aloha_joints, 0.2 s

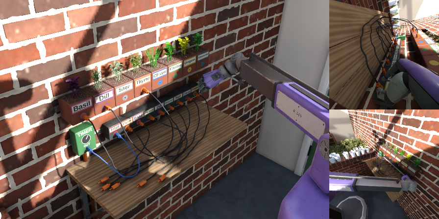R joints 36 83 289 51 -78 -141, 793 -350 112, 61 -7 -79, 12 99 0, 7, tips 15 29 122, 15 66 123, 6 36 87, -9 31 77, -18 32 68. Torso joints 709. Base. Camera -27 817 878, 58 -62 -53, -73 -68 0
[0.626, 1.456, 0.289, 0.895, -1.362, -2.460, 0.08, 0.015, 0.029, 0.122, 0.015, 0.066, 0.123, 0.006, 0.036, 0.087, -0.009, 0.031, 0.077, -0.018, 0.032, 0.068, 0.709, 0.000, 0.000, 0.000]

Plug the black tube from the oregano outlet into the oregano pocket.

[0.616, 1.510, 0.244, 0.873, -1.339, -2.389, 0.07, 0.015, 0.029, 0.122, 0.015, 0.066, 0.123, 0.006, 0.037, 0.086, -0.009, 0.031, 0.077, -0.018, 0.033, 0.071, 0.709, 0.000, 0.000, 0.000]
